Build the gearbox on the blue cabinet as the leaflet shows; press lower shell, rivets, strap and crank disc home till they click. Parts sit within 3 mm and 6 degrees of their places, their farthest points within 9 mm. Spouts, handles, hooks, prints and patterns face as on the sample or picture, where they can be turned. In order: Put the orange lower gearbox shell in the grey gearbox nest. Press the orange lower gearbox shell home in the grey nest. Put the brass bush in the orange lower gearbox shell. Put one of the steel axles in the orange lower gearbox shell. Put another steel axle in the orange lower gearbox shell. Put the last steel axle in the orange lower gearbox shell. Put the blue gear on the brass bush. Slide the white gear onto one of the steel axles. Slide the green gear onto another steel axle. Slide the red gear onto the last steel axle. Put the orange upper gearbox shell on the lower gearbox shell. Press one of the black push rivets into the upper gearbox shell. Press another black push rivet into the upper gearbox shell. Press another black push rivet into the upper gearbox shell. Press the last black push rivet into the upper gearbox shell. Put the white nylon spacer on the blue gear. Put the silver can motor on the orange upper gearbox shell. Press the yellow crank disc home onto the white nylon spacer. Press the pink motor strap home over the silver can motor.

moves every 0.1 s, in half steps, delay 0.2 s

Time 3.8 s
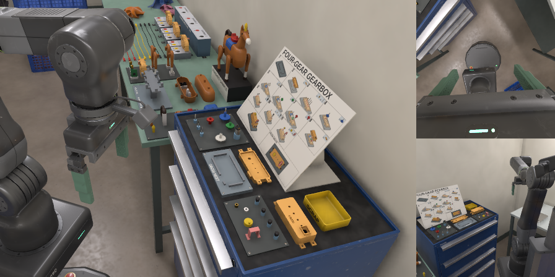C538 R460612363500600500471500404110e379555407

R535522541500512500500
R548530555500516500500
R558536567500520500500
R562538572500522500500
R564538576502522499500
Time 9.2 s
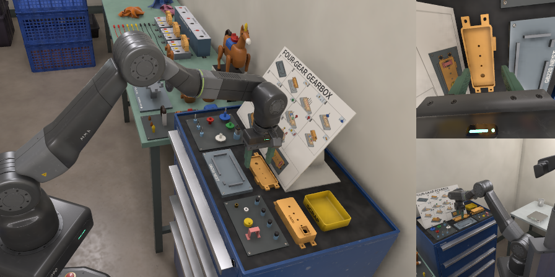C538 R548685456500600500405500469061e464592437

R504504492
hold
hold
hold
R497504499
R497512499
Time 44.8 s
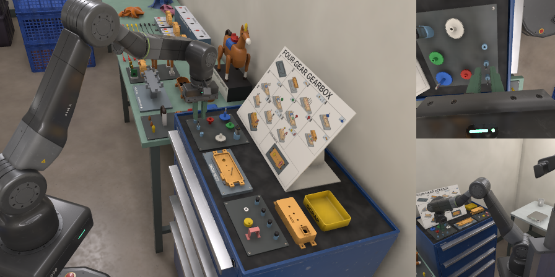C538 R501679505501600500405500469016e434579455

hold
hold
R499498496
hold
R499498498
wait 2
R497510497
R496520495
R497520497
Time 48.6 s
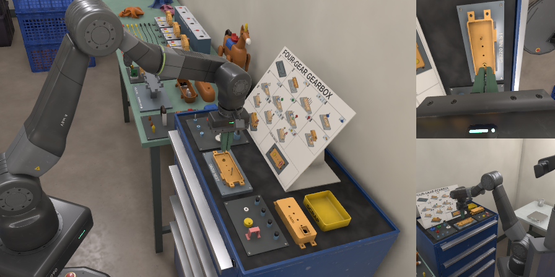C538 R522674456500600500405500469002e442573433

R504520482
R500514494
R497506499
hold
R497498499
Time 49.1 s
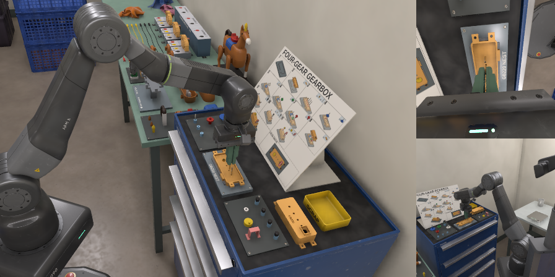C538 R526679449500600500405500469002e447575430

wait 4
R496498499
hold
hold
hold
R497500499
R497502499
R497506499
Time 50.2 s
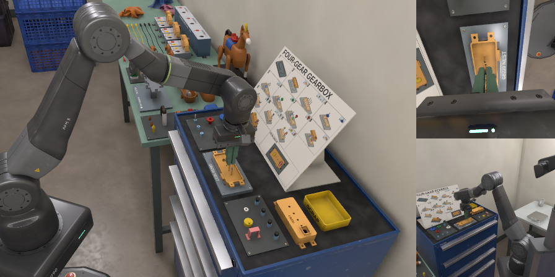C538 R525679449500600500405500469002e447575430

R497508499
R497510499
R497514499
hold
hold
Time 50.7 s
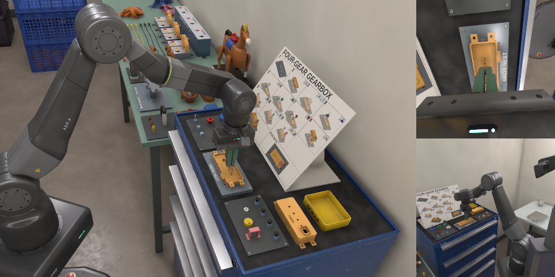C538 R525681449500600500405500469002e447575431

R497502499
R497498499500500500514
hold
hold
hold
hold
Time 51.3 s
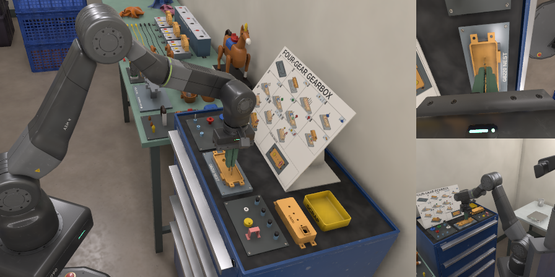C538 R525681449500600500405500469011e447576431

hold
R496484501
R494472508
R483468531
R471474558
R463484578
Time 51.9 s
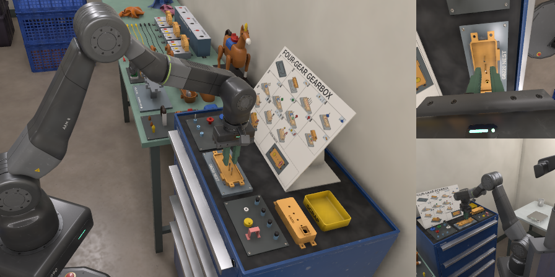C538 R525679450500600500405500469016e446575431

R460492587
R459496590
R459498590
R459498590
R460496589
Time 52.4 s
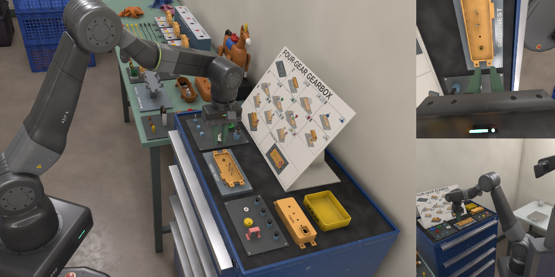C538 R516675471500600499405500469016e440574439

R460496587
R460498587
R460498587
R461498585
R467504570
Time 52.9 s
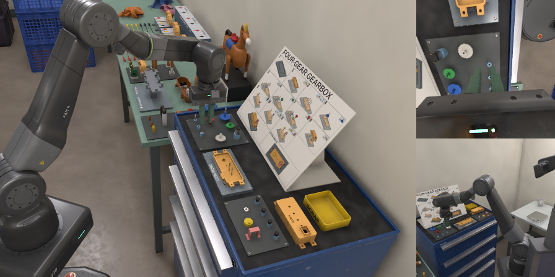C538 R505675496500600499405500469016e435576450

R474510553
R486516532
R494516513
R497512503
R497506499
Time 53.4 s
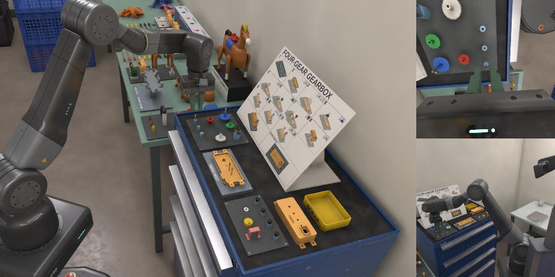C538 R498677514500600499405500469016e433581459

R499502498
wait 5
R499498498
hold
hold
R499510496
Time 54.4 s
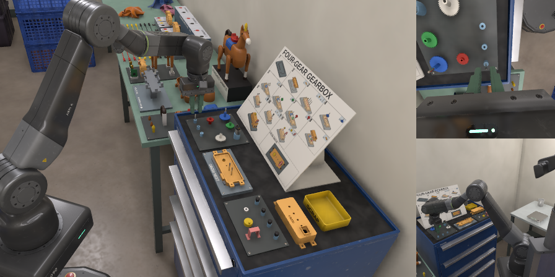C538 R498679515500600500405500469016e433581460

R498520494
R497520497
R497514499
R497508499
hold
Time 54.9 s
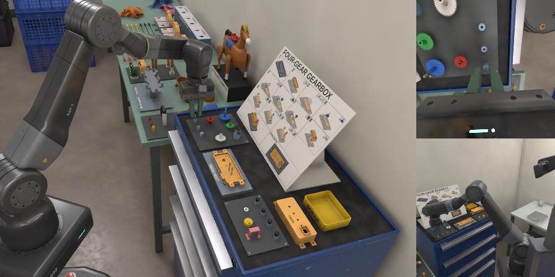C538 R498683514500600500405500469016e434582460

hold
R499498498500500500484
hold
hold
hold
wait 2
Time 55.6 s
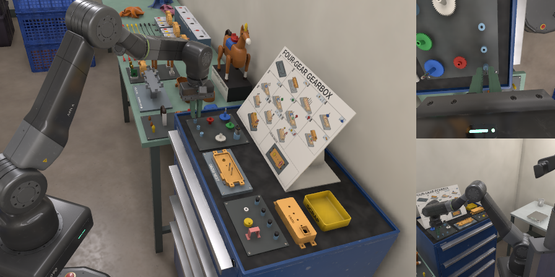C538 R498683514500600500405500469003e434583461

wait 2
R499488498
R499474498
R499454496
R501440491
R511446469
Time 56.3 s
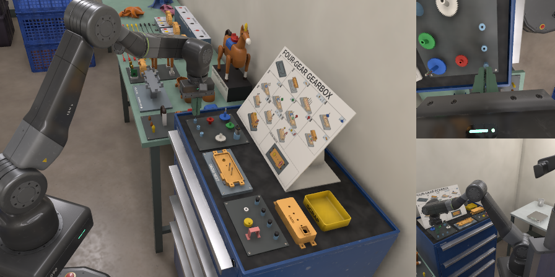C538 R498680514500600500405500469002e434582460

R523462444
R534484419
R539500404
R542508399
R543508401
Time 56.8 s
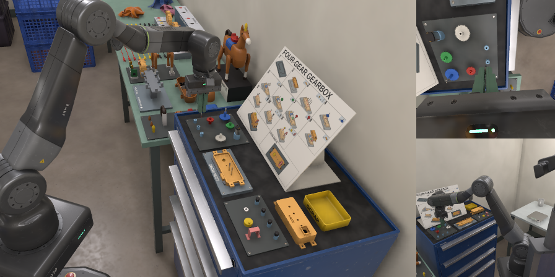C538 R504670500500600500405500469002e433576452

R542508399
R542506399
R541506402
R539506404
R534510414
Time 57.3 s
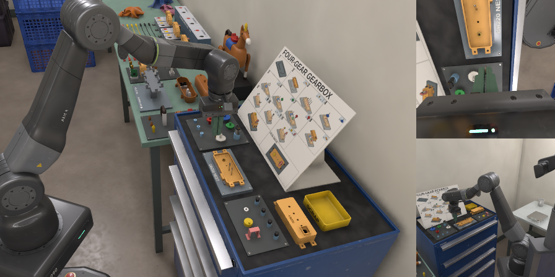C538 R516672473500600500405500469002e439573440

R528514432
R517520456
R508522478
R500516494
R497508497
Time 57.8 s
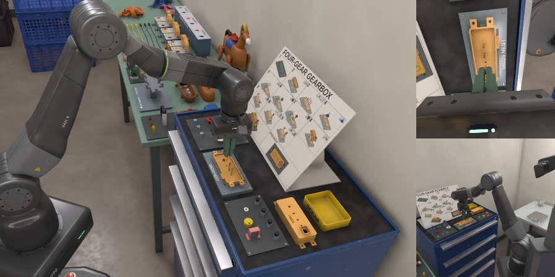C538 R524677455500600500405500469002e445574433

hold
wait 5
R496498501
hold
R497498499
hold
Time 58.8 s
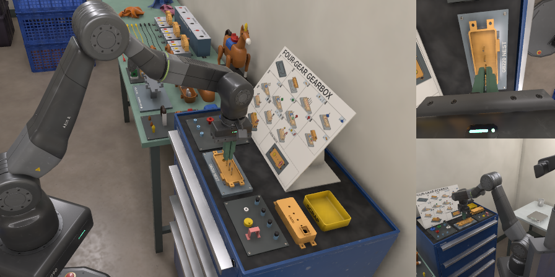C538 R524679455500600500405500469002e446575433

hold
R497500499
R497504499
R497506497
R497506497
R497510499
R497514499
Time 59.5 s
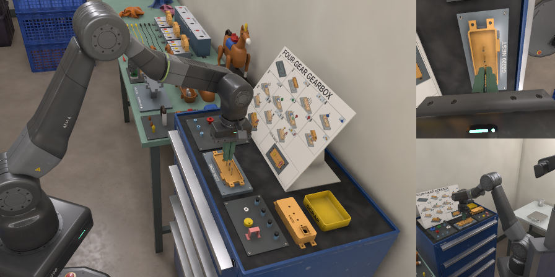C538 R524680454500600500405500469002e446575433

R497512499
hold
hold
R497502499
R497498499500500500514
hold
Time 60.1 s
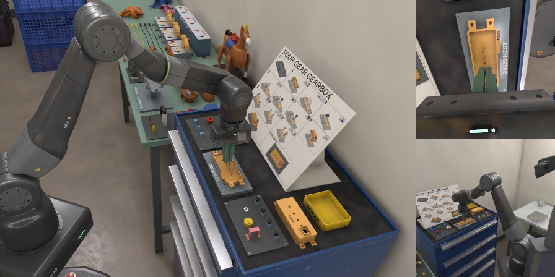C538 R524681455500600500405500469002e447576433

hold
R497496499
hold
hold
hold
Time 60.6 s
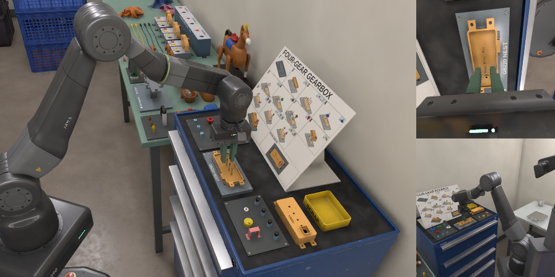C538 R524681455500600500405500469016e446576433

R499484503
R498470511
R499466540
R499472572
R500480593
R498486602500500500504
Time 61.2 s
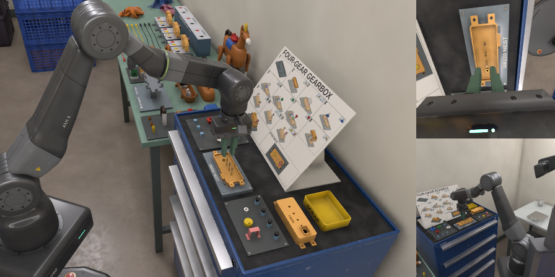C538 R524676459501600500405500469016e445575434

R497490604
R499492604
R498492602
R498490602
R498490602
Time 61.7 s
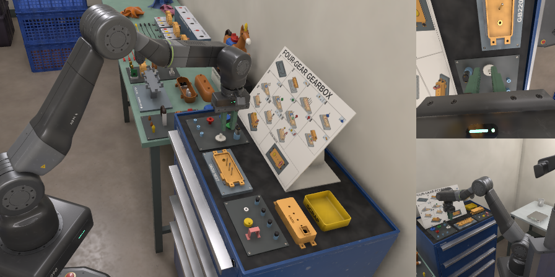C538 R524673487500600499405500469020e446582448

R500492599
R500498587
R498502570
R498510545
R498518520
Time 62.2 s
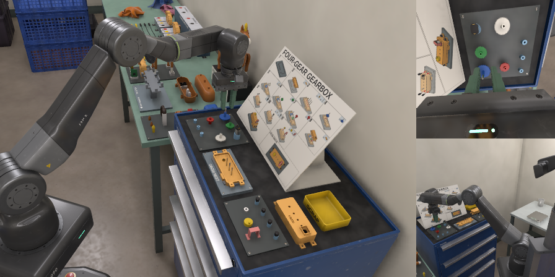C538 R525671514500600499405500469020e449595463

R497516505
R498506501
hold
hold
hold
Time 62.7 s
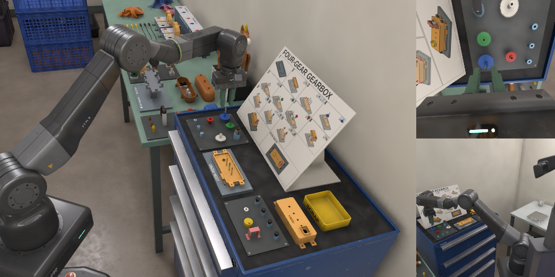C538 R525675521500600499405500469020e450600467

R497510497
R497524497
R497532497
R497532497
R497524497
